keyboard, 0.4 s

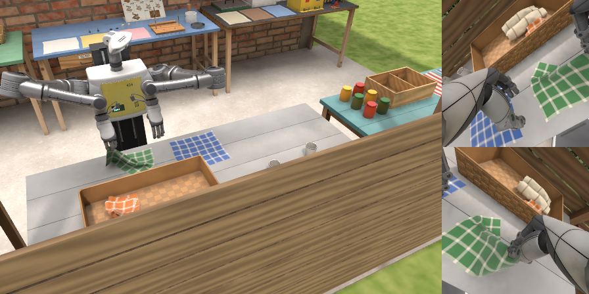R -528 1050 1324, -9 98 20, 41 22 -88, 0, tips 17 43 135, 25 50 134, 9 54 136, -11 51 131. L -341 1036 1430, -10 97 24, -41 -26 88, 53, tips 13 -15 133, 25 -85 136, 6 -85 135, -11 -85 131. Base. Camera 1188, 0 62 78, 100 0 0

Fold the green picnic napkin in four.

R> a9 f19 s24 k4 l2 L> a6 f6 s15 k3 l1 x2 index 0 1 0
